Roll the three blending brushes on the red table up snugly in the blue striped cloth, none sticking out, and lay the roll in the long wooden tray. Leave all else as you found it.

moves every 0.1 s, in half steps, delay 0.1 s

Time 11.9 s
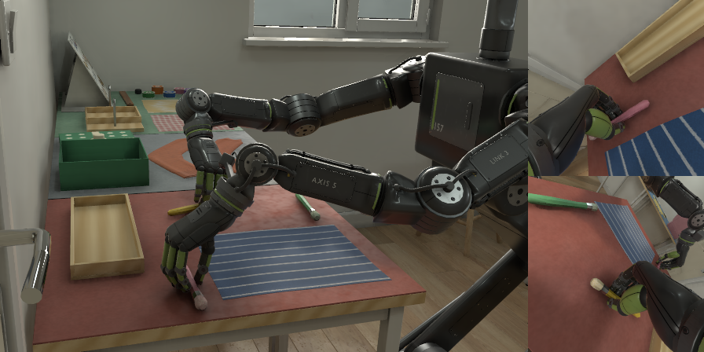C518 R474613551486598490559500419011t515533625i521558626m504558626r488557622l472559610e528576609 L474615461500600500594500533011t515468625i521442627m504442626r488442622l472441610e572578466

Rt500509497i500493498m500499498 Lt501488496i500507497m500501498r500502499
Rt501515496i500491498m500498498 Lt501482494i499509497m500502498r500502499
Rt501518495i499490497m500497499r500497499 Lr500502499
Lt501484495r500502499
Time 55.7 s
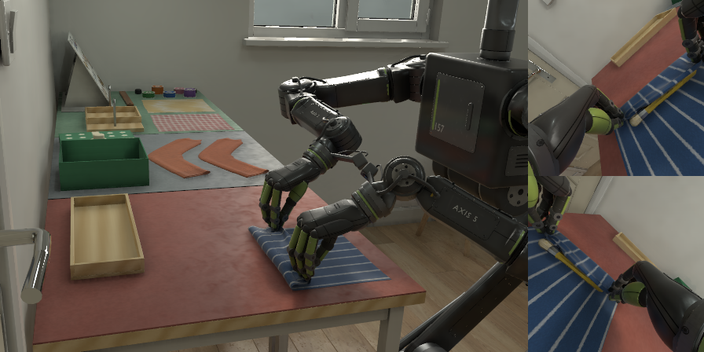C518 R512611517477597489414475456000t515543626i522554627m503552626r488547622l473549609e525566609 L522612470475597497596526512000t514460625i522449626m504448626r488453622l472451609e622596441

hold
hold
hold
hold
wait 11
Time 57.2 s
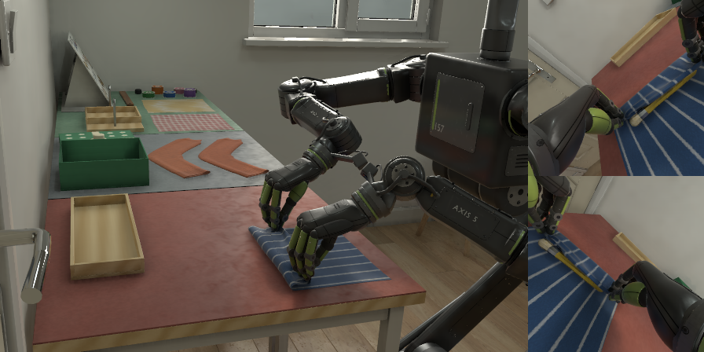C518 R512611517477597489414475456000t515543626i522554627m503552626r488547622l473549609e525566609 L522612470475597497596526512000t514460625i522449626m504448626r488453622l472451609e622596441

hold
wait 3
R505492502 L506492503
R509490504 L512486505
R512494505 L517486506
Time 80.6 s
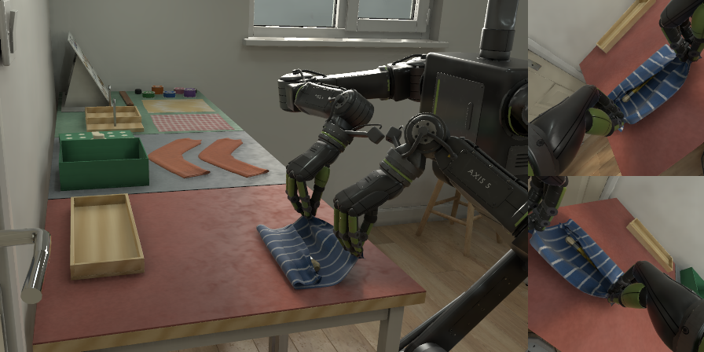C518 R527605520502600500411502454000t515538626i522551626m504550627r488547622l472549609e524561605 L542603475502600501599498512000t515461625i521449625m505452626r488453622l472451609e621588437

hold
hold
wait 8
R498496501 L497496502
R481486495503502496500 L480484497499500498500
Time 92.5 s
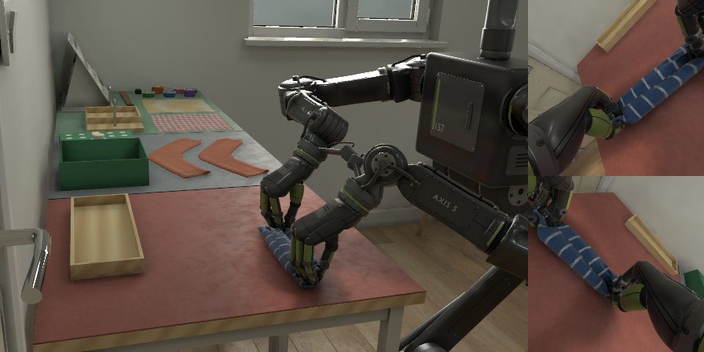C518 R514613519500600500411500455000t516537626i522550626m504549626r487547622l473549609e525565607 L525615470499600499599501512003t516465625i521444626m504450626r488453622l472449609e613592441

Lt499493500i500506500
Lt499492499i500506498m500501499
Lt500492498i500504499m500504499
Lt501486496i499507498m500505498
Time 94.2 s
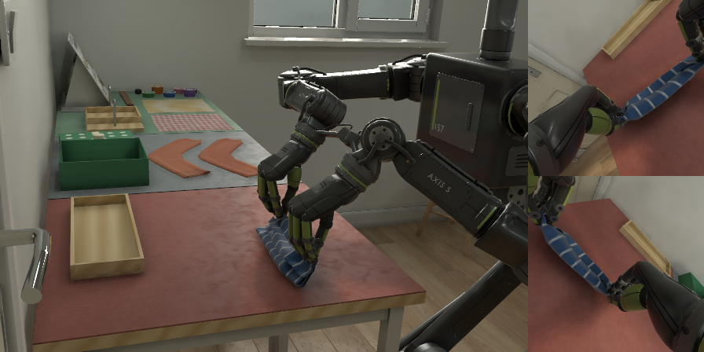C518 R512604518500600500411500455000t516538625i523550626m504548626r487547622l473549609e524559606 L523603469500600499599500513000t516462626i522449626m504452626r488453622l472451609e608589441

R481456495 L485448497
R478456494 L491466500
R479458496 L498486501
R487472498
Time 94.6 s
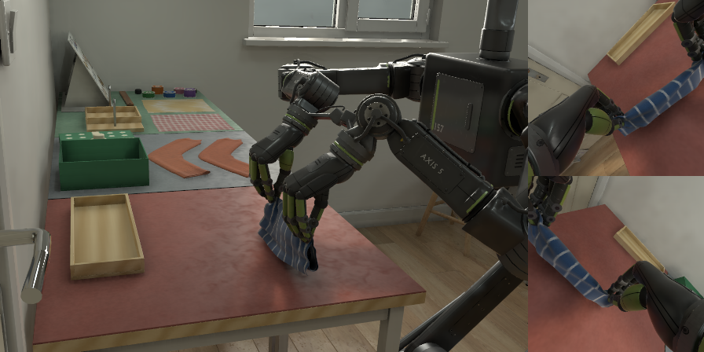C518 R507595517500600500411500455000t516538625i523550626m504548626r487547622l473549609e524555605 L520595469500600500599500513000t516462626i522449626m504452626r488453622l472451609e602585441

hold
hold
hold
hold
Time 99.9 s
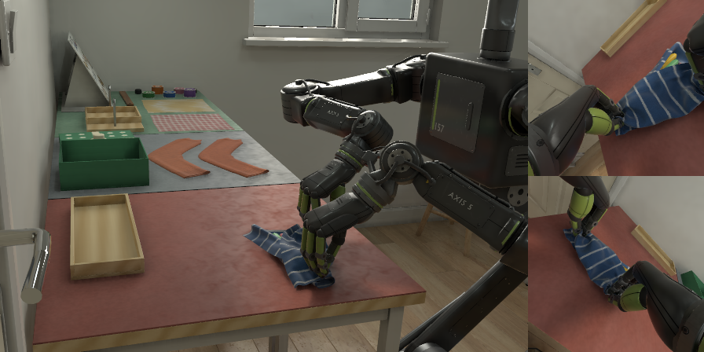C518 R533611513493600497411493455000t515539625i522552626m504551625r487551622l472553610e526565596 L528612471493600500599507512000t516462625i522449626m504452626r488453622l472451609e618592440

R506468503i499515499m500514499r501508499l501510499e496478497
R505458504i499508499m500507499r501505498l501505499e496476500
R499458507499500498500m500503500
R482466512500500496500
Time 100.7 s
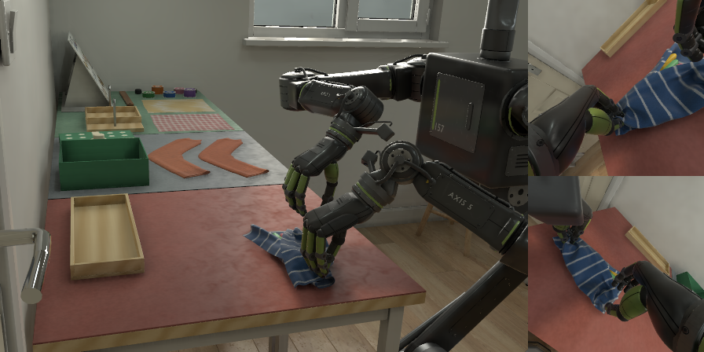C518 R527601516498600499411498454034t515522625i521571626m504571625r488572621l472573609e524559601 L528612471493600500599507512000t516462625i522449626m504452626r488453622l472451609e618592440

hold
R501498502
hold
hold
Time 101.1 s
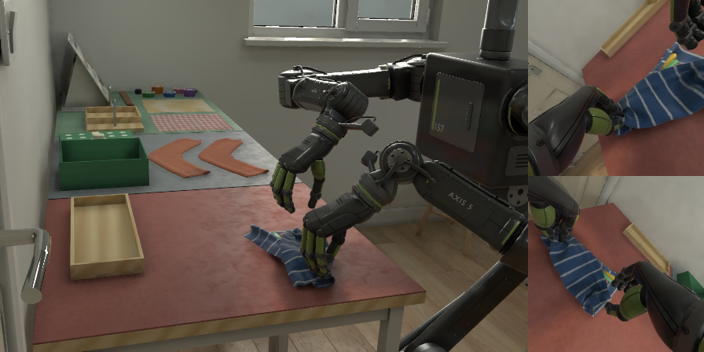C518 R523601518500600500411500454034t515522625i521571626m504571625r488572621l472573609e524559604 L528612471492600500599507512000t516462625i522449626m504452626r488453622l472451609e618592440

R499498503500516500500i500501500m500501500r500501500l500501500 L501498502500514500500
R497500499500530500500 L501498502500526500500
R498500497500536500500 L500498500499530498500
R499500498500536500500e506500465 L500496500499530498500
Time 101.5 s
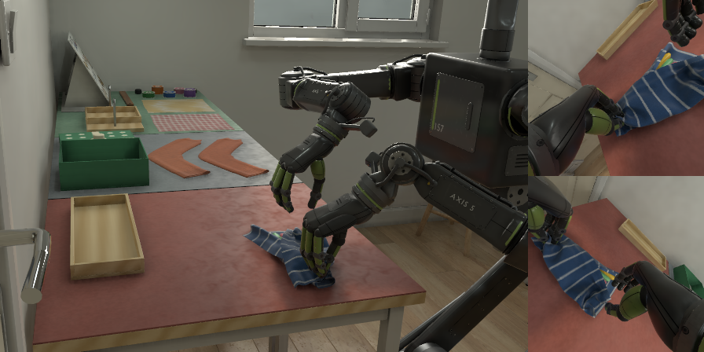C518 R523601518500600500407500464035t515522625i521572626m504572625r487572621l472574609e524559601 L528612471493600500600507502000t516462625i522449626m504452626r488453622l472451609e619591439

R497502499501536502500 L501496502498520501500
R497502499501534502500e506488465
R497502499500534500500e503472469
R496498497498536501500e505468468 Le499502498
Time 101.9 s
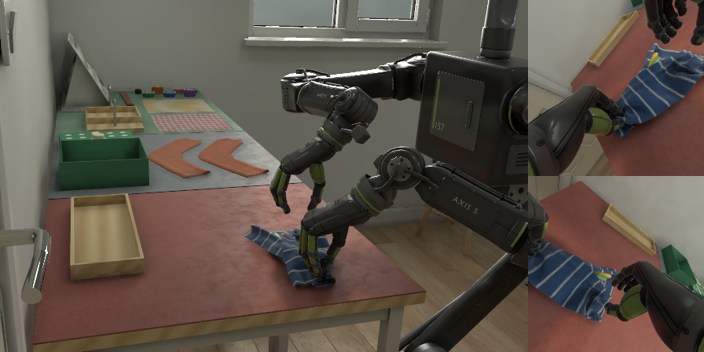C518 R522602517500600500400500490035t515522625i521572626m504572625r487573621l472574609e526558593 L528612471493600500599507487000t516462625i522449626m504452626r488453622l472451609e620589438

R497500499500536500500e508476466
R497498499501534502500e507470468
R496506500501528502500e508476473
R497512499500520500500e506480478 Le499502498
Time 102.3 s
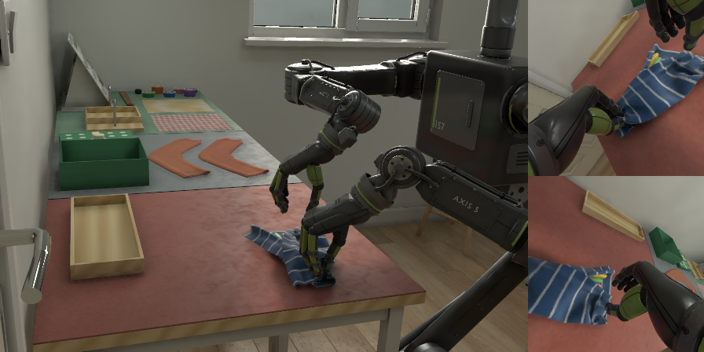C518 R521602516500600500401500517035t515522625i521572626m504572625r487573621l472574609e527552587 L528612471493600500599507488000t516462625i522449626m504452626r488453622l472451609e620589437

R500516500500510500500e506480485
R502526503500504500500e502500495
R501526502e501512497
R501526502e501512497
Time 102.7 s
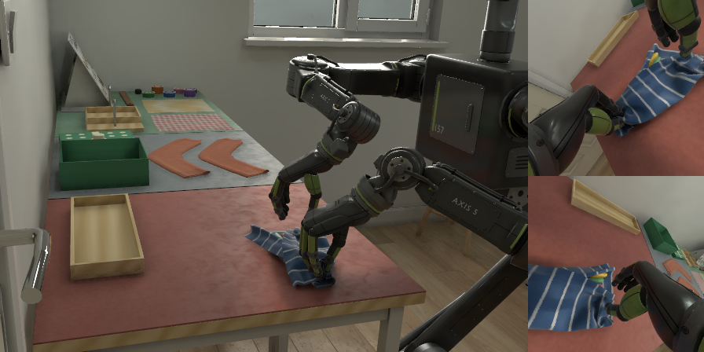C518 R521606516500600500404500527035t515522625i521572626m504572625r487573621l472574609e528549583 L528612471493600501599507488000t516462625i522449626m504452626r488453622l472451609e620589437

R502530503
R501524502
R501516502
hold
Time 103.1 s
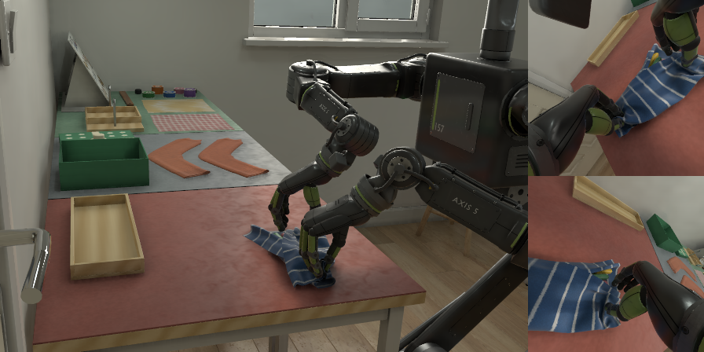C518 R520613516500600500404500527035t515522625i521572626m504572625r487573621l472574609e528552583 L528612471493600500599507488000t516462625i522449626m504452626r488453622l472451609e620589437

hold
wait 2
R504498503t500506500i500494500m500495500r500495500l500495500
R504500503
R504500503t500506500i500494500m500495500r500495500l500495500
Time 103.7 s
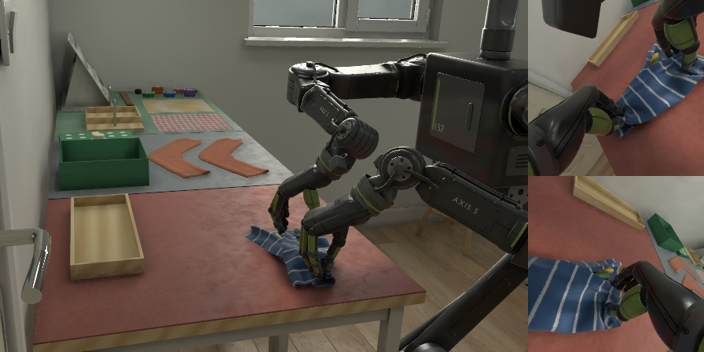C518 R521613516500600500404500527033t515523625i521571626m504571625r487572621l472573609e528553583 L528612471493600500599507488000t516462625i522449626m504452626r488453622l472451609e620589437

R503498501t500505500i500494500m500495500r500495500l500495500
R503498501t500505500i500494500m500495500r500495500l500494500
R504498503t500505500i500494500m500495500r500495500l500494500
R505498502t500505500i500494500m500495500r500495500l501494500
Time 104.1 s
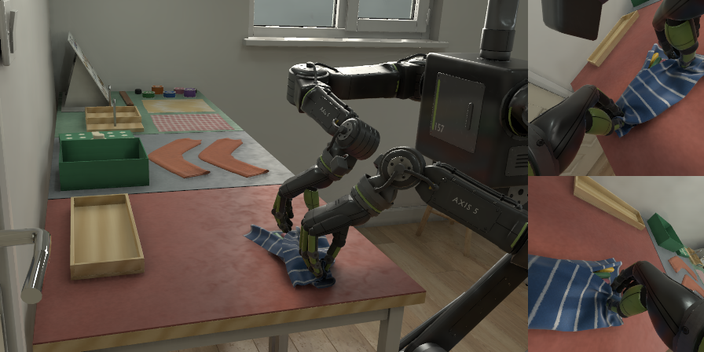C518 R521614516500600500404500527017t515531625i521562626m504564625r487564621l472566609e528553583 L528612471493600500599507488000t516462625i522449626m504452626r488453622l472451609e620589437

Rt500505500i500494500m500495500r500495500l501494500
R503498501t500505500i500493500m500495500r500495500l500494500
R504498503t500505500i500493500m500495500r500495500l500494500
R504498503t499506500i500493499m500495500r500495500l500494500
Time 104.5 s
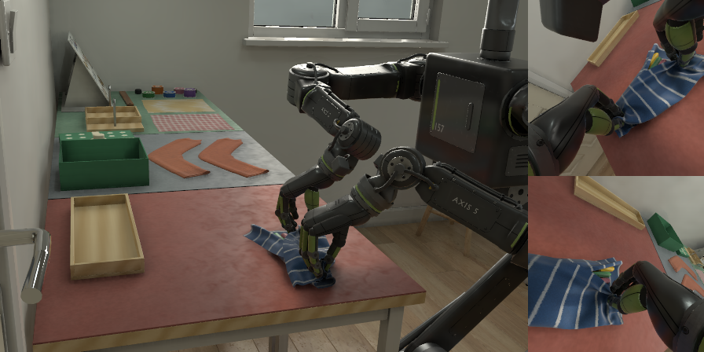C518 R522614515500600500404500527005t516537625i521555626m504558625r487558622l473558609e528553582 L528612471493600500599507488000t516462625i522449626m504452626r488453622l472451609e620589437

R504498503t499506500i500494499m500494500r500495500l500494500
R503498501t500508499i500494498m500494500r500495500l500495500
Rt500507499m500494499r500495500
Rt501508497m500498498r500495500
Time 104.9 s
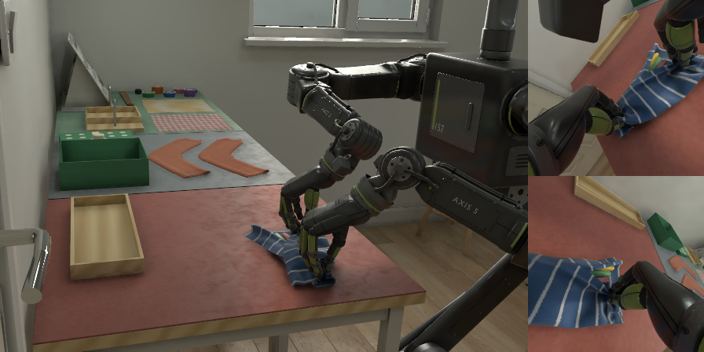C518 R522614515500600500404500527000t514539626i521552626m504552626r487552622l472551610e528553582 L528612471493600500599507488000t516462625i522449626m504452626r488453622l472451609e620589437

Rt501514495i499492497m501497498
Rt502519493i498489496m501496497
Rt502520493i498489496
hold
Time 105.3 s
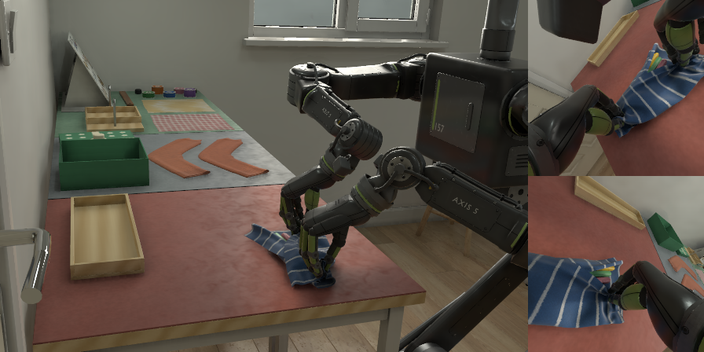C518 R522614515500600500404500527000t514540626i521552626m504551626r487547622l472549610e528553582 L528612471493600500599507488000t516462625i522449626m504452626r488453622l472451609e620589437

hold
hold
R507482505500488500500m500495498 L502498503500512500500
R516466507500476500500 L501498502500526500500
R522462506500472500500 L501496502500530500500
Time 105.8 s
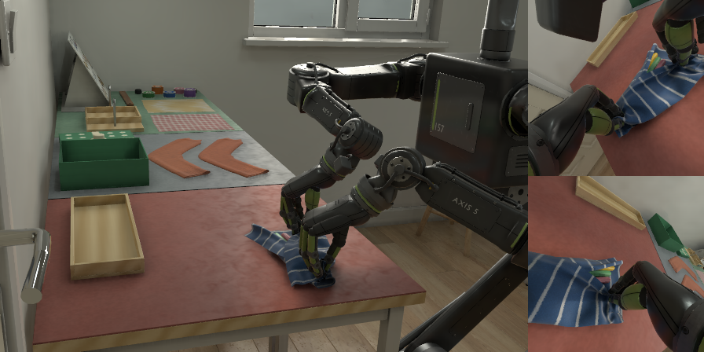C518 R523613515500600500403500523000t514540626i520551626m504551625r487547622l472549610e528553583 L528612471493600501599507484000t516462625i522449626m504452626r488453622l472451609e620589437

R528466505500472500500 L501496502500530500500
R537470505499474498500 L501498502502532499500
R545474502499476498500 L501498502503530501500
R548484503500480500500e503482496 L501498502501518502500
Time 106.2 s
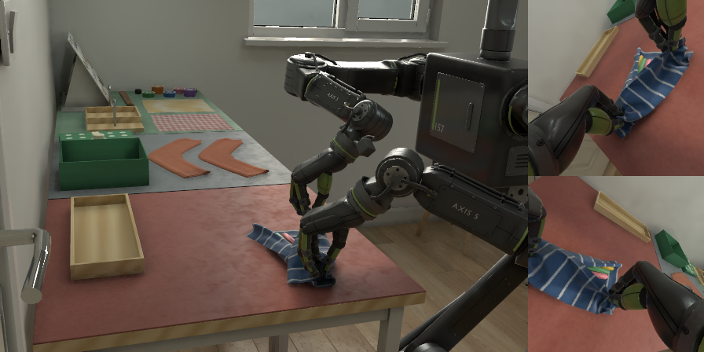C518 R529605516500600500400500503000t514539626i520551626m504551626r487547622l472549610e527548587 L528612471494600503592506462000t516462625i522449626m504452626r488453622l472451609e620587436

R548494503500486500500e505490488 L501496502
R548506503500492500500
R545514502
R538522502
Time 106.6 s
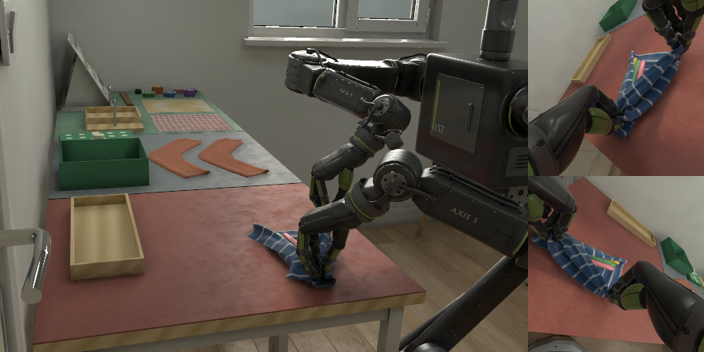C518 R539604517500600500400500491000t514539626i520551626m504551626r487547622l472549610e527546586 L528612471494600504589507455000t516462625i522449626m504452626r488453622l472451609e620587436

R529526502
R524526502
R520526503
R511516503
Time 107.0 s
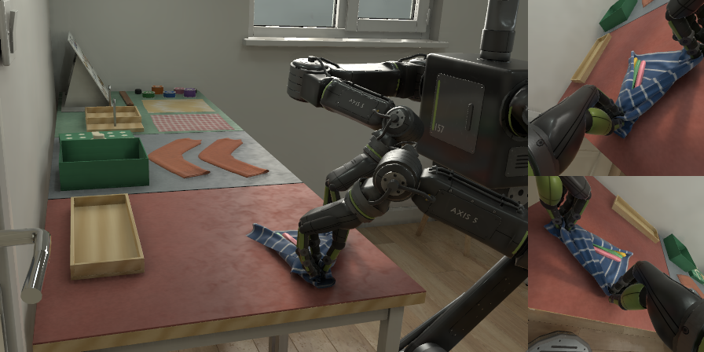C518 R545610517500600500400500491000t514539626i520551626m504551626r487547622l472549610e528550582 L528612471494600504589507455000t516462625i522449626m504452626r488453622l472451609e620587436

hold
hold
hold
hold
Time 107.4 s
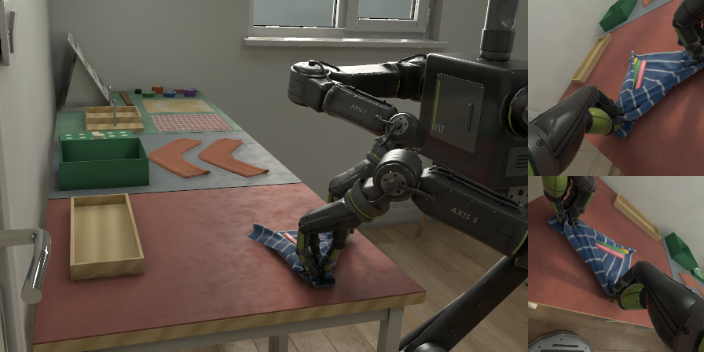C518 R547612517500600500400500491000t514539626i520551626m504551626r487547622l472549610e529552581 L528612471494600504589507455000t516462625i522449626m504452626r488453622l472451609e620587436

R504498503t503519493i500489496m501496498
R506498503t502511496i500496498m501501499r500505501l499505500
R508498502t502497499i500508500m500511500r500510500l499514501
R508494502t501487499i499515500m500514500r499519500l500520500e502492495
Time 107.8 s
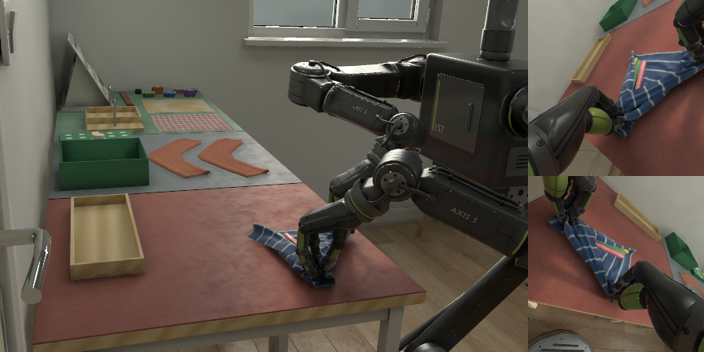C518 R547612517500600500400500491000t514539626i522551626m504551625r487548622l472550610e529552581 L528612471494600504589507455000t516462625i522449626m504452626r488453622l472451609e620587436

R508476502t501484499i500517500m500513500r500514500e503470494
R505460502i500513499m500509500r501508499e503450496
R498454501500498500500t500495500i500505499r501506500l501504499e500454504
R486458503500494500500e497466515
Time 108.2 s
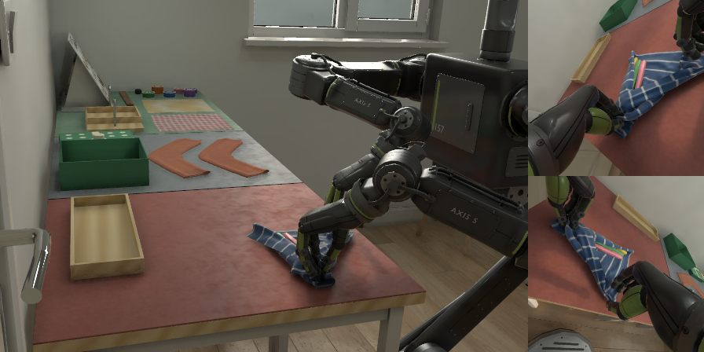C518 R549608517500600500400500491027t515526624i521568626m504566625r487565622l472570610e529546580 L528612471494600504589507455000t516462625i522449626m504452626r488453622l472451609e620587436

R455472505500486500500e487480542
R427486504499476498500e481492564
R412494506499470498500e479508576
R407496506500470500500
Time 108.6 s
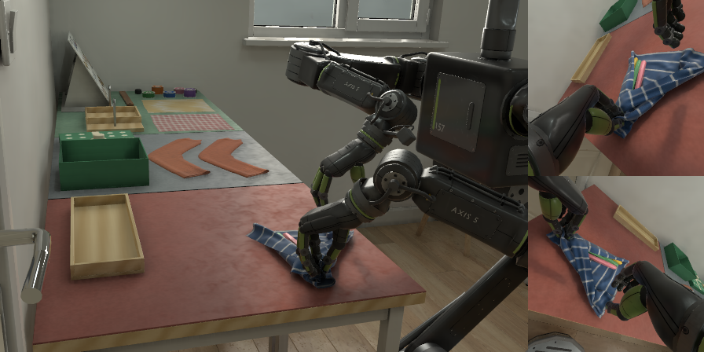C518 R539602517500600500402500481029t515525625i521569625m504569625r488570622l473572609e527541588 L528612471494600504589507455000t516462625i522449626m504452626r488453622l472451609e620586436

R407496506500470500500
R409496505498470501500
R415500504498474501500
R421506503498478501500e498506529
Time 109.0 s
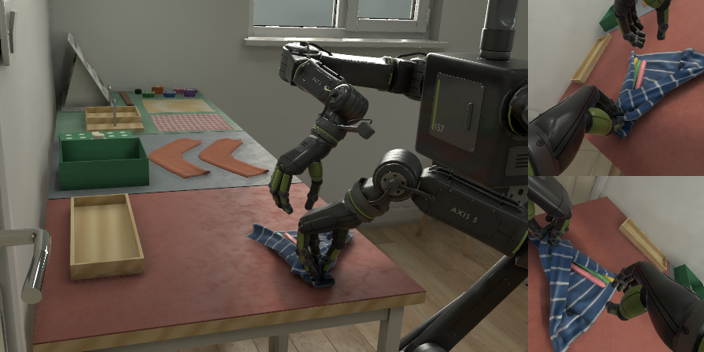C518 R519601517501600500409501459029t515525625i521569625m504569625r488570622l473572609e524543603 L528612471494600504589507455000t516462625i522449626m504452626r488453622l472451609e620587436

R431512500498484501500
R443514497498490501500
R468510500
hold
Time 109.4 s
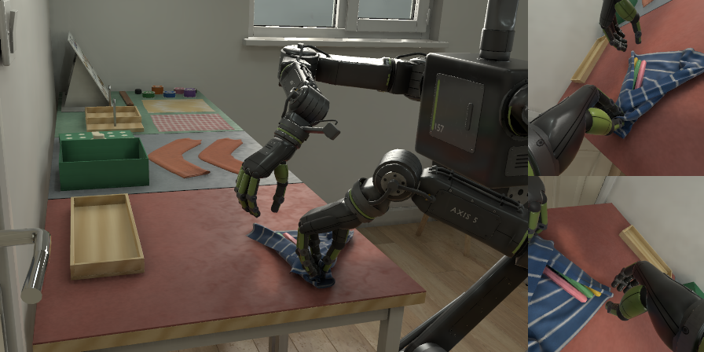C518 R504604517501600500415501448029t515525625i521569625m504569625r488570622l473572609e524546607 L528612471494600504589507455000t516462625i522449626m504452626r488453622l472451609e620587436

hold
R502498503
R499498503500498500500
R501498502
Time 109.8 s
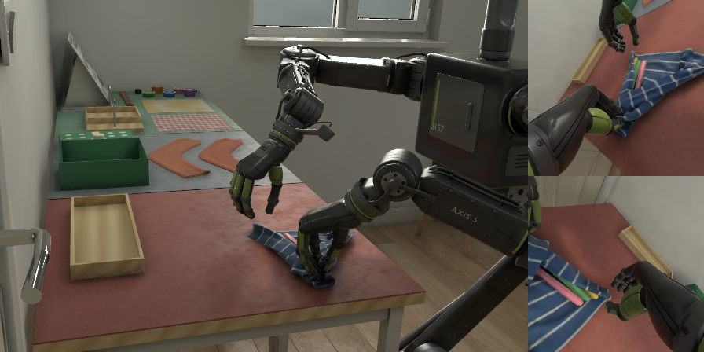C518 R503604517500600500415500448029t515525625i521569625m504569625r488570622l473572609e524546607 L528612471494600504589507455000t516462625i522449626m504452626r488453622l472451609e620587436

R503500501t500503500i500497501m500497500r500497500l500497500
R503510496500492500500t500506499i500499500m500499500
R502520492501484502500t500503500i500497500m500498500
R501526493500486500500t500505499i500498499
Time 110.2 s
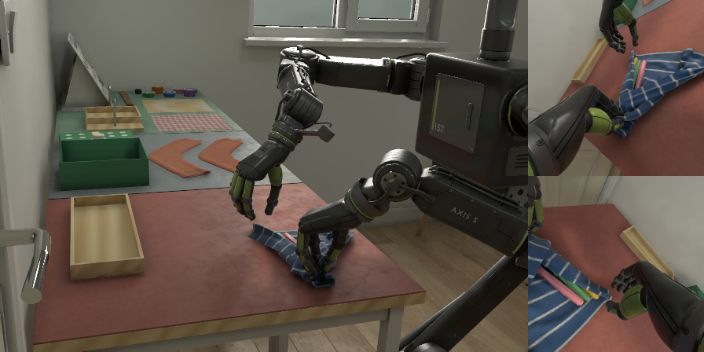C518 R503605516500600500417500445025t515527624i521567626m504567625r488567622l473570609e524547607 L528612471494600504589507455000t516462625i522449626m504452626r488453622l472451609e620587436

R501528497t500499500i500501500
R503526501i500500501
R504524500i500500501
R505512493i500499500
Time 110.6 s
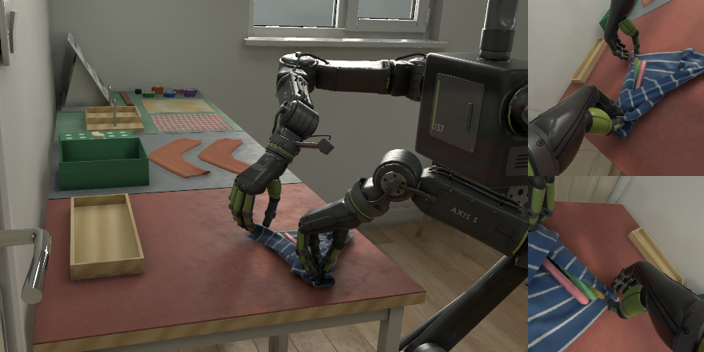C518 R503611515501600500420501440023t515529624i521567625m504566625r488567622l473569609e524551606 L528612471494600504589507455000t516462625i522449626m504452626r488453622l472451609e620587436

R508504489
R508498486
R508496486e501494486
hold
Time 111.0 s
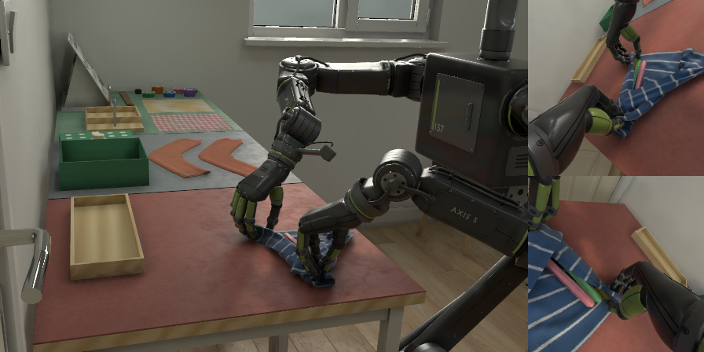C518 R504614513501600500420501440023t515528624i521566625m504566625r488567622l473569609e524552604 L528612471494600504589507455000t516462625i522449626m504452626r488453622l472451609e620587436

R501498502
R500504504
R500508504
hold
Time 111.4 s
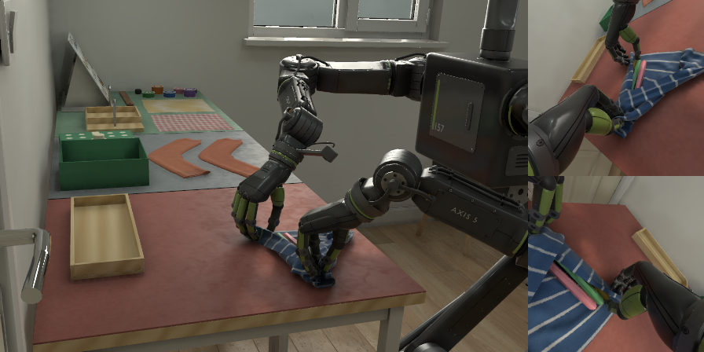C518 R504614512501600500420501440023t515528624i521566625m504566625r488567622l473569609e524552603 L528612471494600504589507455000t516462625i522449626m504452626r488453622l472451609e620587436

hold
R500500504t500504500i500496500m500495500r500494500l500495500
R500498504
R499496507i500495500m500495500r500494500
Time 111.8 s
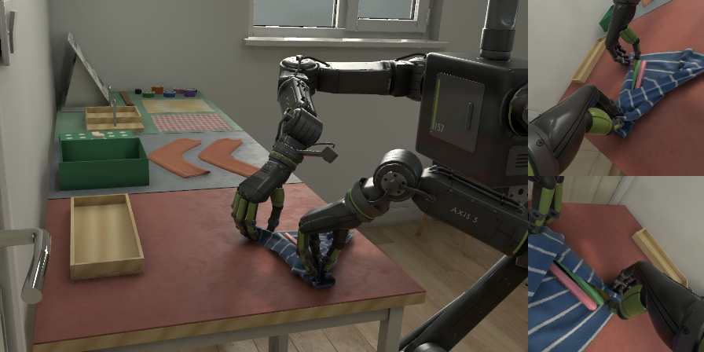C518 R504614512500600500420500440021t515529624i521565625m504565625r488565622l473568609e524552603 L528612471494600504589507455000t516462625i522449626m504452626r488453622l472451609e620587436

R499496507t500503500i500496500m500495500r500494500l500496500
R499498507t500503500i500495500m500495500r500494500l500496500
R499498507t500503500i500495500m500495500r500494500l500496500
Rt500504500i500495500m500495500r500494499l500496500
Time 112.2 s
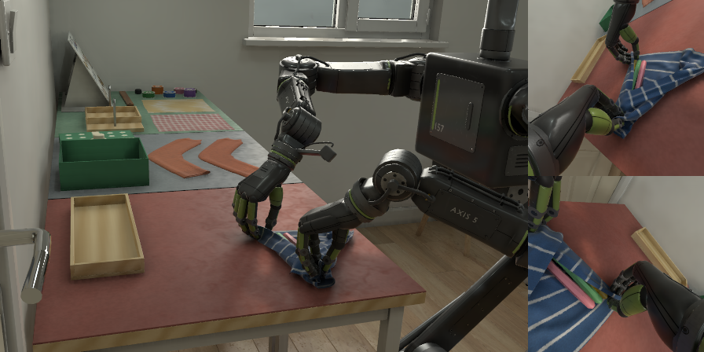C518 R504614513501600500420501440010t515533624i521559625m504558625r488557622l472562609e524552604 L528612471494600504589507455000t516462625i522449626m504452626r488453622l472451609e620587436

Ri500495500m500495500r500494499l500496500
Rt500504500i500495500m500495500r500495500l500496500
Rt500504500i500495499m500495500r500496500l500495500
Rt500504500i500494499m500495500l500495500
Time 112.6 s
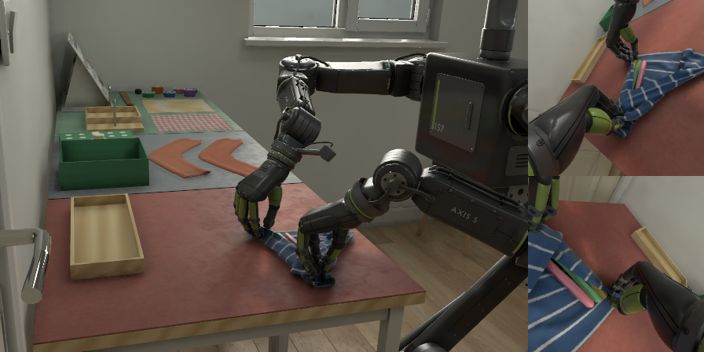C518 R503614513501600500420501440000t515537624i521553626m504552625r488550621l472557609e524552604 L528612471494600504589507455000t516462625i522449626m504452626r488453622l472451609e620587436

Rt499505500l500495500
Rt499506500l500495500
hold
Rt500509497i499494498m500497498
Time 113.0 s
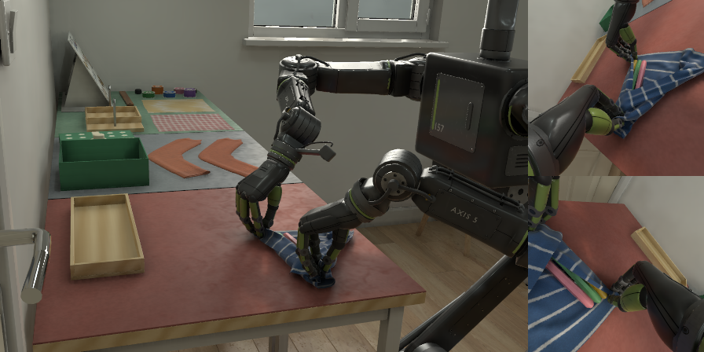C518 R503614513501600500420501440000t515538626i521551626m504548626r488547621l472550609e524552604 L528612471494600504589507455000t516462625i522449626m504452626r488453622l472451609e620587436

Rt501514495i499491497m500495498
Rt501518493i499488496m501494497
hold
hold
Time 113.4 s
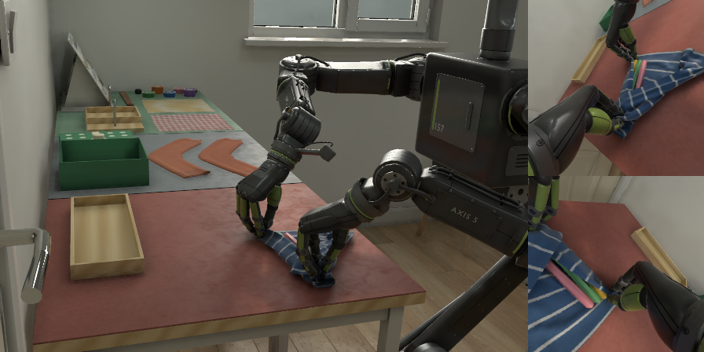C518 R503614513501600500420501440000t515538626i522550626m504547626r488547621l472549609e524552604 L528612471494600504589507455000t516462625i522449626m504452626r488453622l472451609e620587436

Rt501519493
hold
R502496503499500503500
R506488506497504504500
R513478511497508506500
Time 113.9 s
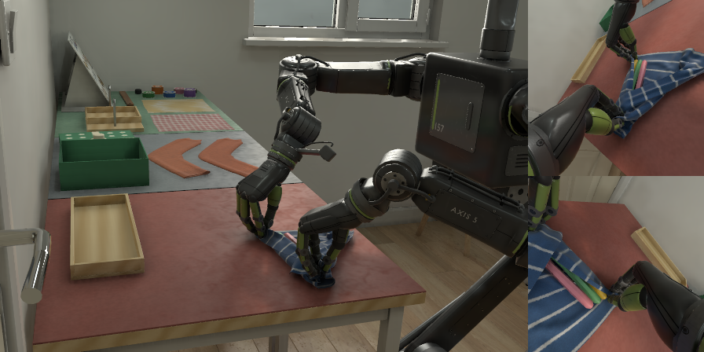C518 R503613513500600500420500440000t516538626i522550625m504547626r488547621l472549609e524551604 L528612471494600504589507455000t516462625i522449626m504452626r488453622l472451609e620587436

R517474514495510507500
R519476514493512508500
R523480517495514507500
R528484517495514507500
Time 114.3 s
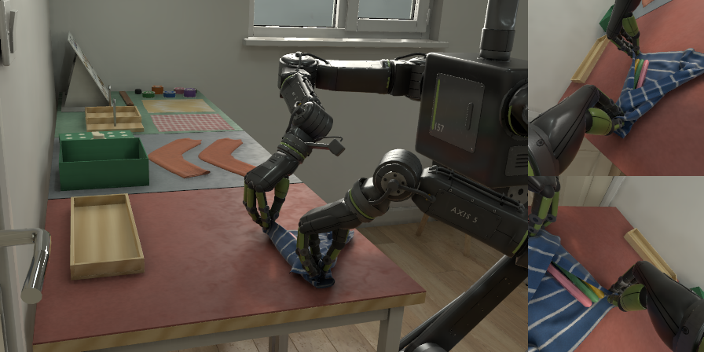C518 R506609515495600497416494446000t516538626i522550625m504547626r488547621l472549609e524550607 L528612471494600504589507455000t516462625i522449626m504452626r488453622l472451609e620587436

R532486516496514509500e500492500
R532490516496514509500e501492493
R533494514496514509500
R533498514496514509500
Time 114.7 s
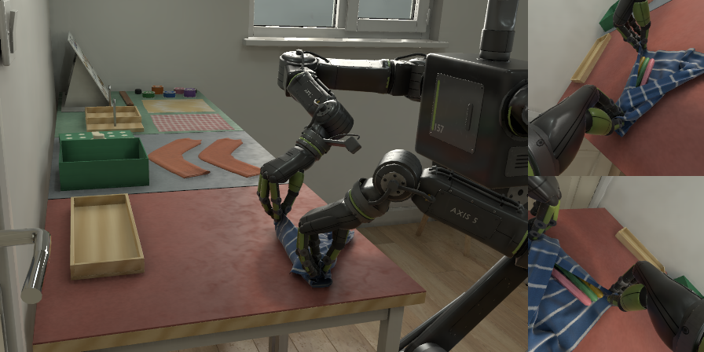C518 R512607518488599494411486456000t516538626i522550625m504547626r488547621l472549609e524549607 L528612471494600504589507455000t516462625i522449626m504452626r488453622l472451609e620587436

R535504513498514508500
R534506511498512508500
R530508508498510508500
R527510508498510508500
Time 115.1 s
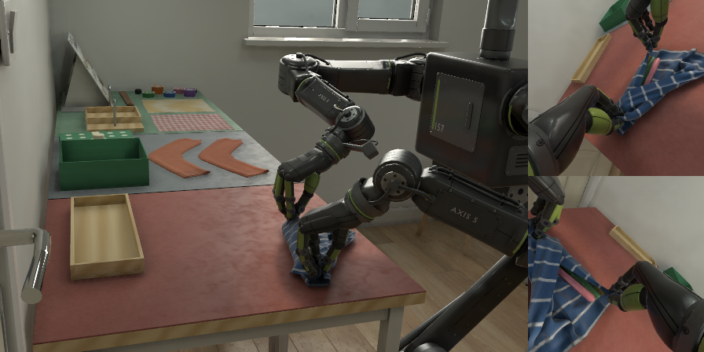C518 R519607521481598493409479465000t516538625i522550625m504547626r488547621l472549609e524551604 L528612471494600504589507455000t516462625i522449626m504452626r488453622l472451609e620586436

R525514507498508505500
R520514507498506505500e502508483
R512508505
hold
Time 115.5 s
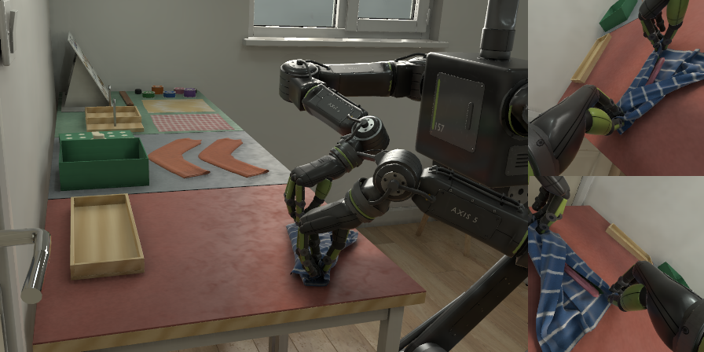C518 R524610522475597493408474471000t516538625i522550625m504547626r488547621l472549609e524554600 L528612471494600504589507455000t516462625i522449626m504452626r488453622l472451609e620586436

hold
hold
hold
hold
